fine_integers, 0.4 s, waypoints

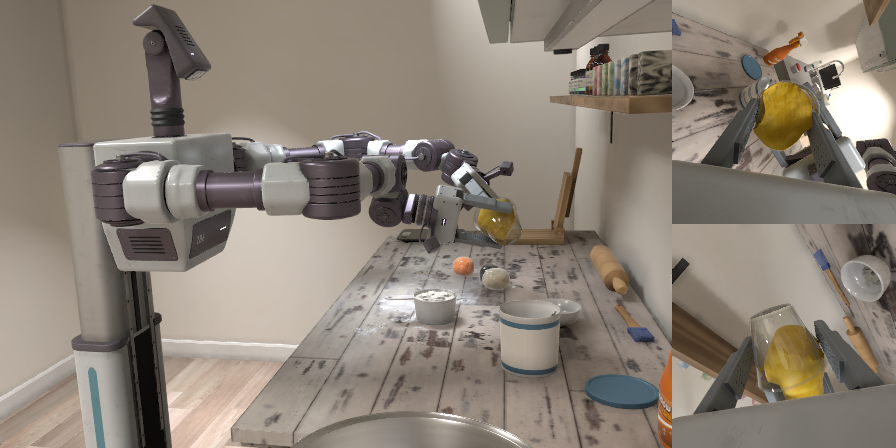R 701 96 221, 98 5 -22, -22 42 -88, 77. L 688 134 239, 37 -87 -32, -54 -48 69, 61. Camera 704 -1182 470, -25 95 -18, 97 25 -5
70074,9592,22116,-10275,15422,-7571,7674,68784,13358,23941,19399,-3512,7797,6097

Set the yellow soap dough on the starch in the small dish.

70000,9835,21810,-9607,16219,-6202,7134,68528,13714,24497,20853,-3738,7097,5774
